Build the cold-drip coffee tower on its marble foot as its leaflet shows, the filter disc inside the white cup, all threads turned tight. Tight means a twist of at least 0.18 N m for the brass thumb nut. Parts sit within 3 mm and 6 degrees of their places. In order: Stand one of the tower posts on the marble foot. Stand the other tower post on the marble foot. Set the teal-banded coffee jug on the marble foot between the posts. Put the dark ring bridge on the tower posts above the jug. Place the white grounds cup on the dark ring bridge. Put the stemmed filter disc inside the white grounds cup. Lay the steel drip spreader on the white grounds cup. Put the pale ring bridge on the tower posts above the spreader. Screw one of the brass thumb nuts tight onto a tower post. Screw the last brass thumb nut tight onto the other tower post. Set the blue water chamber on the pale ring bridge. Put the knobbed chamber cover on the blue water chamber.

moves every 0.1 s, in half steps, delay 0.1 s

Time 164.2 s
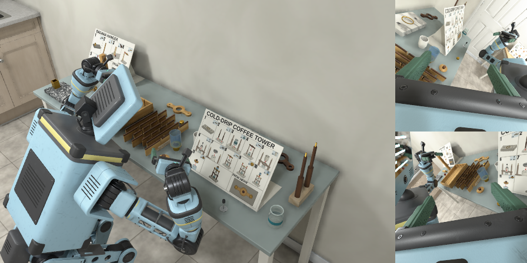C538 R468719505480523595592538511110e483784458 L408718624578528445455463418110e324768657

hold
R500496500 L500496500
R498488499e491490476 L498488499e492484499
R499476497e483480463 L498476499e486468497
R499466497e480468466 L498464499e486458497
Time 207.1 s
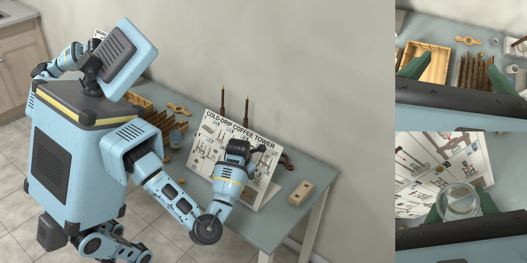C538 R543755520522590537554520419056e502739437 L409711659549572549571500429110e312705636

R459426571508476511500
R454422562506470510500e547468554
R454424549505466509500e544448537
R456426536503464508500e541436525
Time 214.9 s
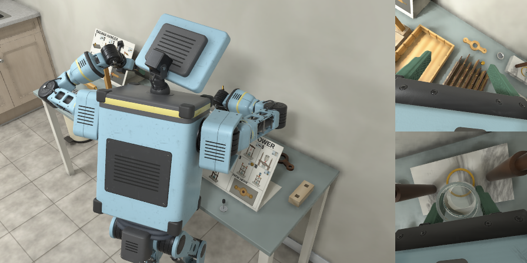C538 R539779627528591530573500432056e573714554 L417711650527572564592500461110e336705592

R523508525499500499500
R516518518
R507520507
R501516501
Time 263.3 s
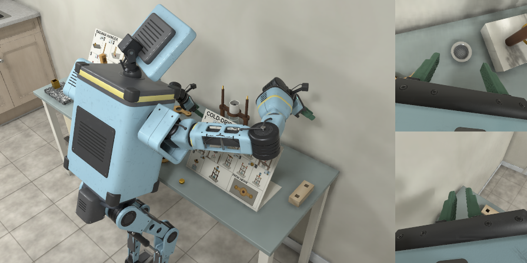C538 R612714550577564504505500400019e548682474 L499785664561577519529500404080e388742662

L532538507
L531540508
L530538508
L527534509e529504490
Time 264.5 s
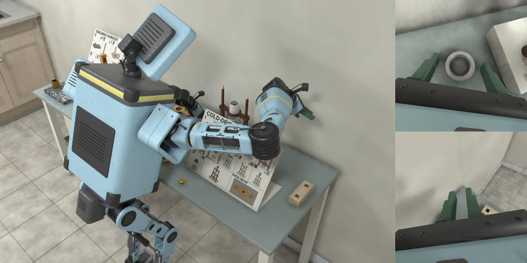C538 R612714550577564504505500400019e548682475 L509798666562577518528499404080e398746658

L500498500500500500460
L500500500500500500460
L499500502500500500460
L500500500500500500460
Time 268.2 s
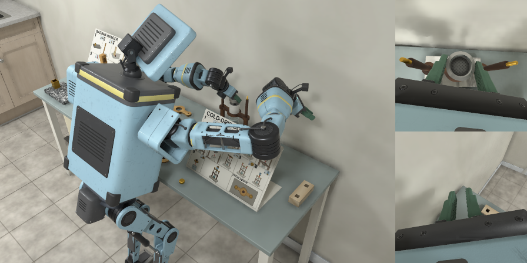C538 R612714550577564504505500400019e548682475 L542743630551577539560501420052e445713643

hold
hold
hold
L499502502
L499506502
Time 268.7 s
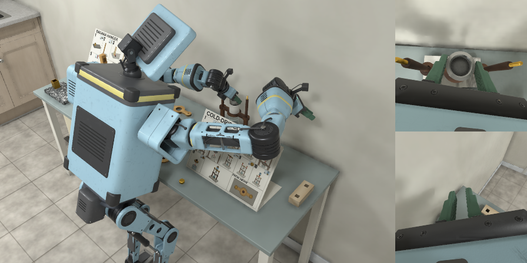C538 R612714550577564504505500400019e548682475 L542744630551577538560500420052e445713644

L500508500
L500508500
L500510500
L498510499
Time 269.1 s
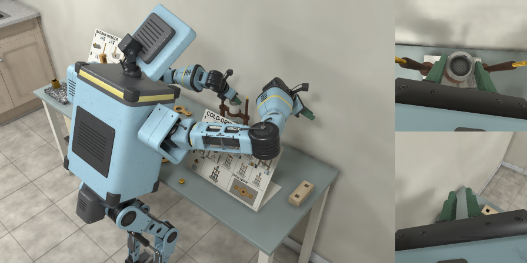C538 R612715550577564504505500400019e548682475 L542746630551577538560500420052e445714643

hold
L500504500
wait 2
L500504500500500500516
hold
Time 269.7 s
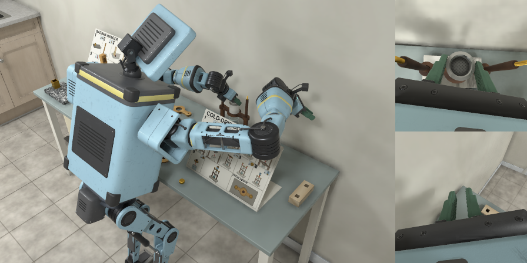C538 R612714550577564504505500400019e548682475 L542746630552577538560500420052e445715644

hold
hold
L497496496
L487478489
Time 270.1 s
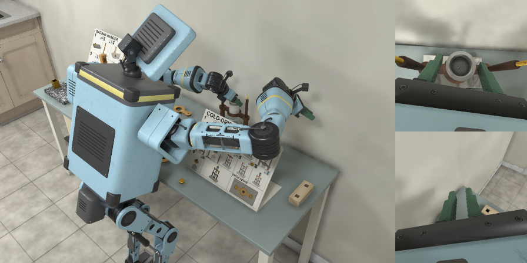C538 R612714550577564504505500400019e548682475 L542747630552577538560500420068e445715644

L475458483500502500500
L455448483499506502500
L435456487497512505500
L423492503497524507500
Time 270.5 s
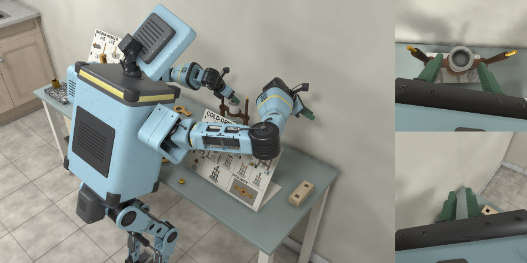C538 R612714550577564504505500400019e548682474 L535738627552577536557500418068e440712650

L418530523497532507500
L421550544497534505500
L430552557498534504524
L438554568500532500500
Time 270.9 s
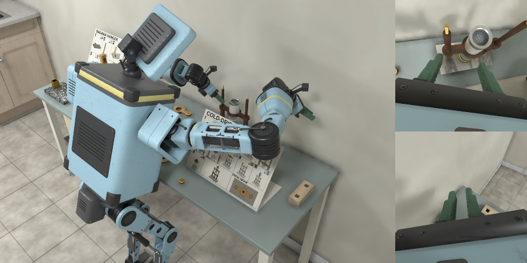C538 R612715550577564504505500400019e548682474 L518744633556580523537501407068e420718664

L446554571499532497500
L445552573500530496500
L442546574500526496500
L437544572500522496500e399500520
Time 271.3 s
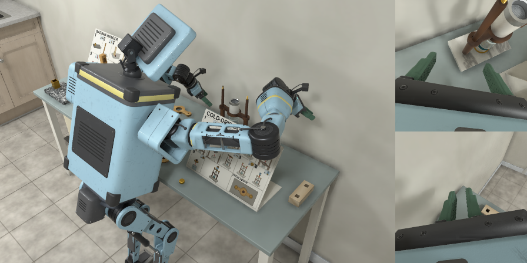C538 R612714550577564504505500400019e548682474 L505756649561579509514500401092e396723671

L432540572501520498500
L429538570501518498500
L425536568499516497500
L421536566498514499500
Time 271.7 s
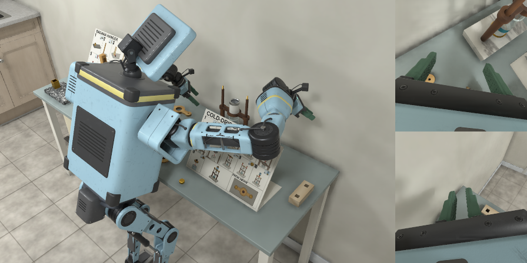C538 R612714550577564504505500400019e548682474 L491764664563578500499500400092e376721673

L422534565500512500500
L422532565501512498500
L420532564501512498500
L422536565500512500500e447486490
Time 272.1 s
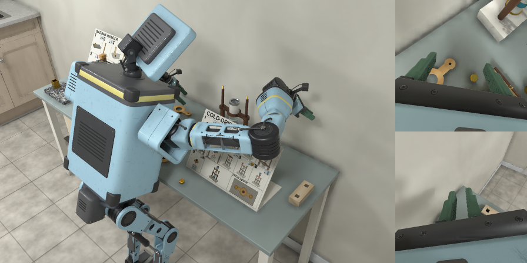C538 R612714550577564504505500400019e548682474 L473772679564577493490500401092e360719671

L426540562500512500500
L437542556500510500500
L454542545500508500500
L477536529
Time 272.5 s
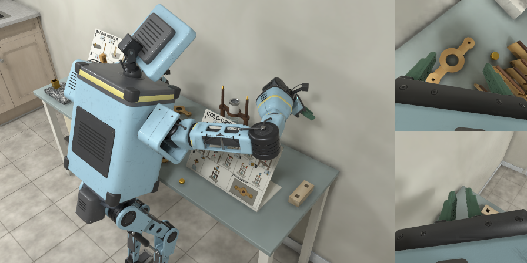C538 R612714550577564504505500400019e548682474 L459781691563577488482499402092e354720669

L496528513502504501500
L503516504
L502506501500500500500
hold
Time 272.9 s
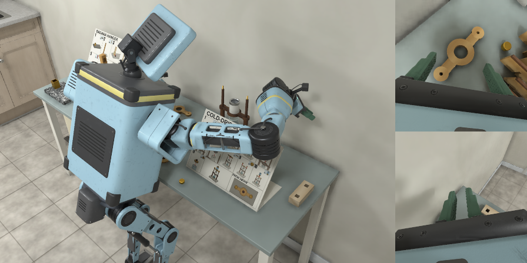C538 R612715550577564504505500400019e548682475 L457786694563577487480499402092e355721669

hold
L512514497
L522528495
L530538492
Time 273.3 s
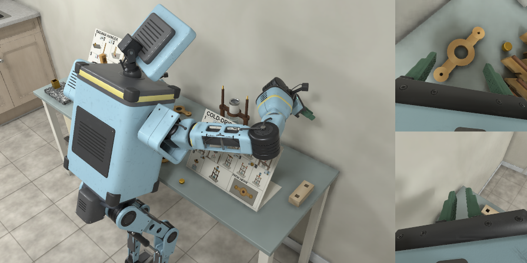C538 R612714550577564504505500400019e548682475 L459788694563577486480499402092e358723669

L532540493
L532540493
L529534496
L521524497
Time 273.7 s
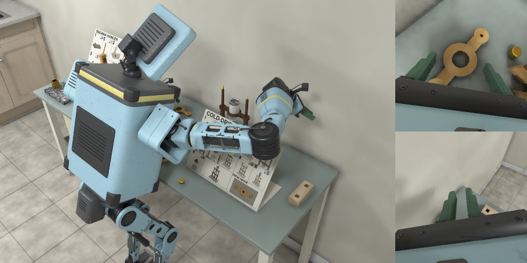C538 R612714550577564504505500400019e548682475 L466796692563577486480499402092e365729669

L512514499
L505506498
hold
hold
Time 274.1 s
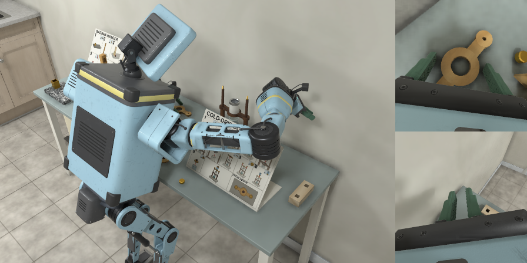C538 R612714550577564504505500400019e548682475 L468799692563577487480499402092e367730669

hold
L499500502500500500460
L499500502500500500460
L500500500500500500460
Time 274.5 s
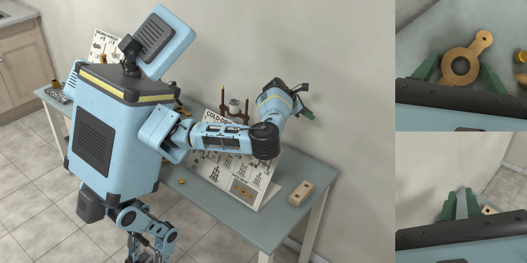C538 R612714550577564504505500400019e548682475 L468799692563577487480499402071e367730669

L500500500500500500460
L500500500500500500490
L500500500500500500490
L500488500500500500490
L500464500
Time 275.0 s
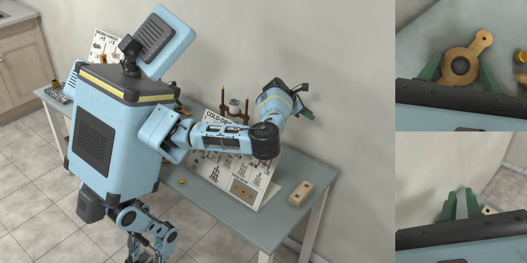C538 R612715550577564504505500400019e548682475 L468798692563577487480499402070e367730669

L510440489
L527426471500502500500
L541426456
L554432444499502502500
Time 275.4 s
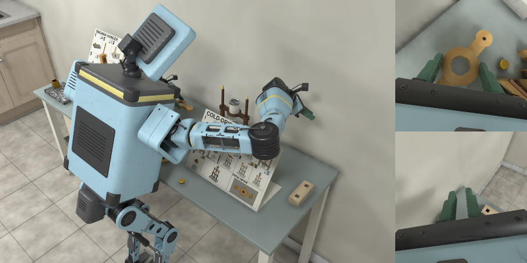C538 R612714550577564504505500400019e548682474 L473783687563577487479500402070e366724671

L559436437499504502500e533476514
L558438435
L556438434500504500500
L554438433501504503500
